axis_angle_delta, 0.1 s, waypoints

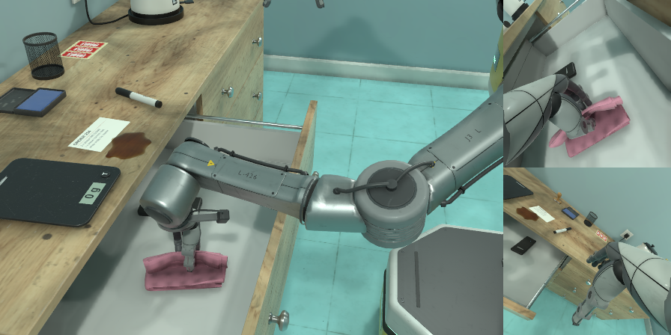R 585 -80 396, 0 0 -100, 100 0 0, 104, tips 9 -10 133, 25 112 135, 7 113 135, -11 113 131. L 694 413 31, -4 15 -99, -27 95 15, 28, tips 16 -34 132, 24 -77 135, 6 -78 135, -11 -91 132. Camera 407 1108 767, 19 -80 -57, -97 -22 -1

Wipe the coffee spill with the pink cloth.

right position: 0.1 0.0 0.0
left position: -0.1 0.2 -0.1; rotation: -0.98 -0.05 0.19 1.3; gripper: 1.3; thumb: 0.1 -2.2 -0.7; index: -0.1 1.8 -0.5; middle: 0.0 0.8 -0.3; ring: 0.0 0.6 -0.1
